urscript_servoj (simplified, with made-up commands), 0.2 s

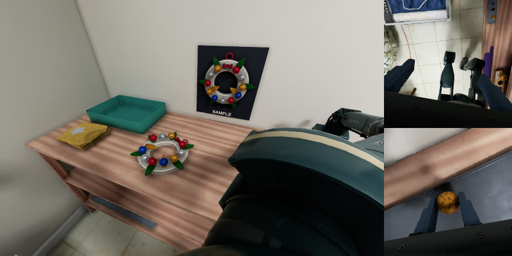R joints 90 124 -114 49 -75 50 2, -58 -857 45, 6 -37 -93, -98 -17 0, 35. L joints 140 49 -109 110 -53 99 -121, 362 206 346, 0 0 -100, 0 -100 0, 110. Torso joints 337. Base. Head -50 35. Camera 86 -68 503, 53 -63 -57, -77 -64 0
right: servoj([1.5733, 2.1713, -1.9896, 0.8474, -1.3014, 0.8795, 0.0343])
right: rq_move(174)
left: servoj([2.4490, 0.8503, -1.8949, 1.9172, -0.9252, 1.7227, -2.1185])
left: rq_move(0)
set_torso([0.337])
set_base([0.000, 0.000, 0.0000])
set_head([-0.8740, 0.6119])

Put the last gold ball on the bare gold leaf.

right: servoj([1.4299, 2.2204, -1.8680, 0.9822, -1.3069, 0.9033, 0.1110])
right: rq_move(193)
set_base([0.000, 0.000, 0.0002])
